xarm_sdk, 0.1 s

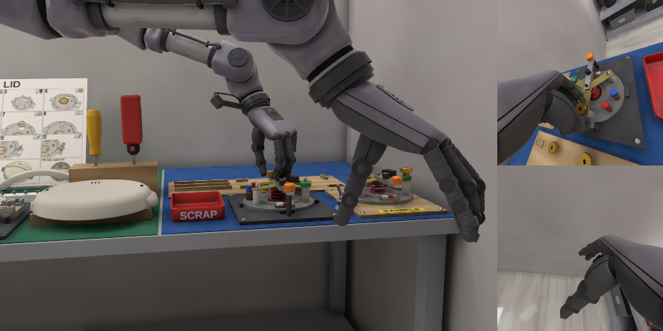R 622 -8 113, 0 0 -100, 100 0 0, 96, tips 15 -12 123, 26 105 124, 5 106 125, -16 106 122, -40 102 103. L 350 505 56, 0 2 -100, -87 50 1, 28, tips 15 -25 124, 22 -68 126, 5 -67 125, -11 -40 66, -27 -38 59. Base. Camera 627 -523 253, -30 94 -17, 95 30 -1
right.set_servo_cartesian([622.3, -7.9, 112.9, 180.0, 0.0, 90.0])
right.set_gripper_position(850)
right.move_thumb(15.0, -12.0, 123.1)
right.move_index(25.9, 105.4, 124.4)
right.move_middle(5.0, 106.3, 125.3)
right.move_ring(-16.1, 106.2, 121.7)
right.move_little(-39.7, 102.0, 103.2)
left.set_servo_cartesian([349.6, 505.1, 56.4, 179.3, 1.1, -120.1])
left.set_gripper_position(245)
left.move_thumb(14.9, -24.7, 124.1)
left.move_index(22.3, -68.0, 125.6)
left.move_middle(5.0, -66.9, 125.1)
left.move_ring(-11.3, -40.0, 65.9)
left.move_little(-27.0, -37.5, 59.4)
base.move(0.0, 0.0, 0.0)

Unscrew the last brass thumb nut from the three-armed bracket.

right.set_servo_cartesian([622.4, -8.3, 113.0, 180.0, 0.0, 90.0])
left.set_servo_cartesian([350.5, 504.2, 57.4, 179.8, 0.1, -142.6])
left.set_gripper_position(248)
left.move_thumb(15.0, -24.8, 124.1)
left.move_index(22.0, -67.5, 125.5)
left.move_middle(5.0, -68.2, 125.5)
left.move_ring(-11.4, -40.0, 66.0)
left.move_little(-27.3, -37.5, 59.5)
